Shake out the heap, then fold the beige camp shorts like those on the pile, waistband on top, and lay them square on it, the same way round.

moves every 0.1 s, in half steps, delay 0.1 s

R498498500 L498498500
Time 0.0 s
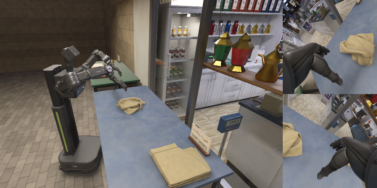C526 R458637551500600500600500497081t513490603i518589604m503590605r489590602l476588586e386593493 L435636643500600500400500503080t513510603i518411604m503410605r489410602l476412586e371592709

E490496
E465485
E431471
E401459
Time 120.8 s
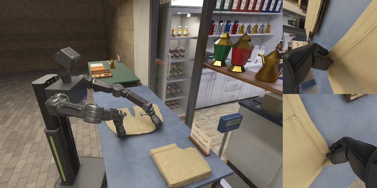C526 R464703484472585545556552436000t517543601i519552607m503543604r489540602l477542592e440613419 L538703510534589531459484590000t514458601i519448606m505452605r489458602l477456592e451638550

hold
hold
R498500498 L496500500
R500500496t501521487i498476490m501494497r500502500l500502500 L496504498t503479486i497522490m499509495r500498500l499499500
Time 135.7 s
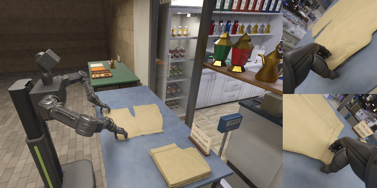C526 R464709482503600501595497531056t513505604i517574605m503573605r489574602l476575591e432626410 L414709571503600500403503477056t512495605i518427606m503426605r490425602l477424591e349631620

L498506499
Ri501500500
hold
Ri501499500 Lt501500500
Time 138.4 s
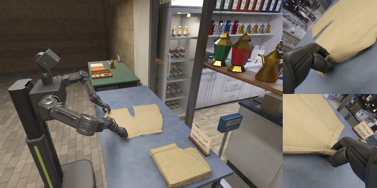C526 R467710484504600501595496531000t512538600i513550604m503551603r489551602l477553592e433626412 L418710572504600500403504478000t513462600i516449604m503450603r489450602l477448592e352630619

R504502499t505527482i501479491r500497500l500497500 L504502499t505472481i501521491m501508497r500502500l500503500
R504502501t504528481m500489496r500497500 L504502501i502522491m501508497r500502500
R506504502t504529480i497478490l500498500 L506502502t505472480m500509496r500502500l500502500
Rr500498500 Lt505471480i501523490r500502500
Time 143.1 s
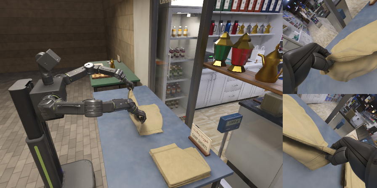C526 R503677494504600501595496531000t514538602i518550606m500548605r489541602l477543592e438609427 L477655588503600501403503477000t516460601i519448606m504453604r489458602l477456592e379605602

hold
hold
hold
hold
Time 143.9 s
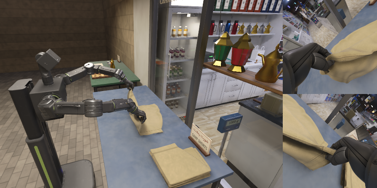C526 R503677494504600501595496531000t514538602i518550606m500548605r489541602l477543592e438609427 L477655588503600500403503477000t516460601i519448606m504453604r489458602l477456592e379605602

hold
R496498499 L496498499
R492498499 L494498498e501494496 B502500500
R490498498 L490498498 B503499500
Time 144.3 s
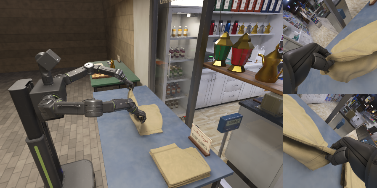C526 R503677494504600501595496531000t514538602i518550606m500548605r489541602l477543592e438609427 L477655588503600500403503477000t516460601i519448606m504453604r489458602l477456592e379605602

R488498498 L487498500 B505499500
R484500496 L484500498 B506499500
R480498497 L480498497 B507498500
R475498497 L475498497 B508498500
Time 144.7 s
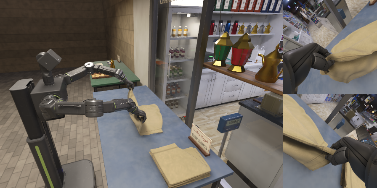C526 R504677494504600501595496531000t514538602i518550606m500548605r489541602l477543592e440609426 L477655588503600501403503477000t516460601i519448606m504453604r489458602l477456592e380604603

R472498496 L472498496 B510498500
R469498497 L468498495 B511498499
R467500497 L467500498 B512497499
R465498496 L463498495 B513497500
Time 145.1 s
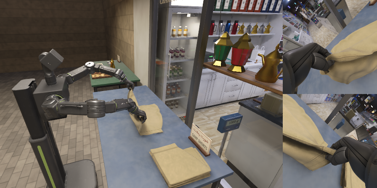C526 R504677494504600501595496531000t514538602i518550606m500548605r489541602l477543592e443608424 L478656588504600501403504478000t516460601i519448606m504453604r489458602l477456592e381604606

R460498494 L459496496 B514497500
R459498496e494492487 L457498495 B514497500
R455498494 L455498496 B515496500
R455498494 L453498494 B515496500
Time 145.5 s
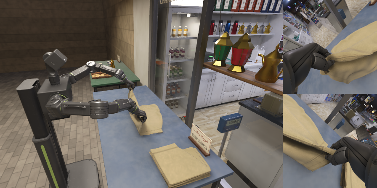C526 R504677494504600501595496531000t514538602i518550606m500548605r489541602l477543592e448608422 L478655588504600501403504478000t516460601i519448606m504453604r489458602l477456592e383603610

R453500494 L453498494 B516496499
R453500494 L451498493e471494515 B517497499
R451498495 L451498495e469492514 B517496500
R451498495 L451500495 B517496500
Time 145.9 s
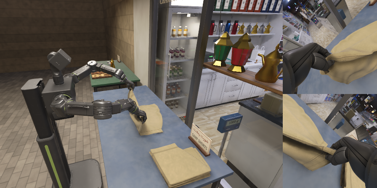C526 R504677493504600501595496531000t514538602i518550606m500548605r489541602l477543592e453607420 L478655588504600501403504478000t516460601i519448606m504453604r489458602l477456592e385602614

R451498495 L449498494 B517496500
R451498493 L450498492 B517496500
R451498495 L451498495 B516496500
R453498494e494498487 L453498494 B516497499
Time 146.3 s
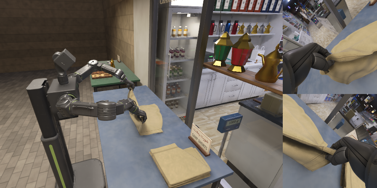C526 R504677494504600501595496531000t514538602i518550606m500548605r489541602l477543592e459607418 L478655588504600501403504478000t516460601i519448606m504453604r489458602l477456592e386602617

R453498494e494496487 L453498496 B516497499
R455498495e496496494 L455498495 B515496500
R457500495 L457500495 B514496500
R460498494 L458498493 B514497500
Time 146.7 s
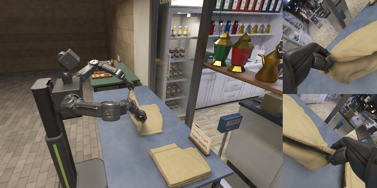C526 R504677494504600501595496530000t514538602i518550606m500548605r489541602l477543592e465607416 L478655589504600501403504478000t516460601i519448606m504453604r489458602l477456592e388602620

R462498495 L460498494 B513498500
R465498498 L463498497 B512497500
R467498499 L465498496 B511497499
R470498496 L470498496 B510498499
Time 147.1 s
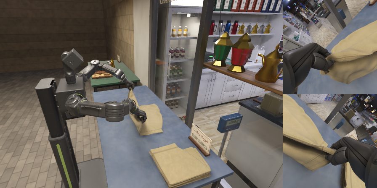C526 R504677494504600501595496531000t514538602i518550606m500548605r489541602l477543592e469607415 L478656588504600501403504478000t516460601i519448606m504453604r489458602l477456592e388603623

R472500494 L472498494 B508499500
R476498496 L475498498 B507498500
R477498498 L477498498 B506498500
R484498497 L484498497 B505499500
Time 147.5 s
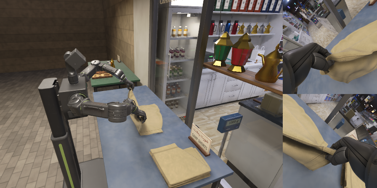C526 R504677494504600501595496530000t514538602i518550606m500548605r489541602l477543592e473608414 L477656588504600500403504478000t516460601i519448606m504453604r489458602l477456592e389604624

R489500496 L489500496
L492498499 B502500500
hold
R496498499
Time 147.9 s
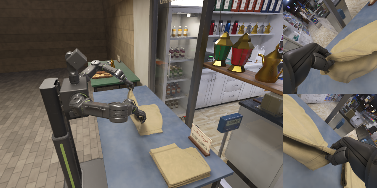C526 R503677494504600501595496530000t514538602i518550606m500548605r489541602l477543592e474608414 L477656588503600500402503478000t516460601i519448606m504453604r489458602l477456592e389604625

L498500499
hold
hold
L498498499
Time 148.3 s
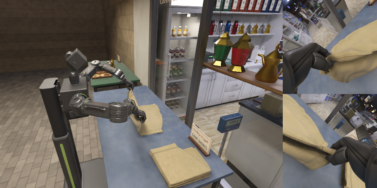C526 R503677494504600501595496530000t514538602i518550606m500548605r489541602l477543592e474608414 L477656588503600500403503478000t516460601i519448606m504453604r489458602l477456592e389604625

hold
R505502498497502508500 L509502503499498508500
R515508499493504519500 L524508509495496520500
R527512501492504529500 L541516515494496530500
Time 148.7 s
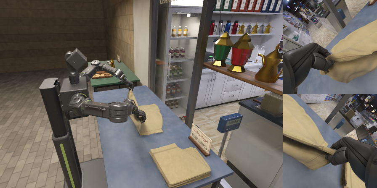C526 R503677494503600501595497530000t514538602i518550606m500548605r489541602l477543592e474608414 L477656589503600500403503478000t516460601i519448606m504453604r489458602l477456592e389604625

R535516504490502535500t505535475 L553522517492498535500
R540520508489500536500 L564532517492500535500
R543522511488500538500 L570540519492500535500
R546528514488500540500l500499500 L576548519492500535500
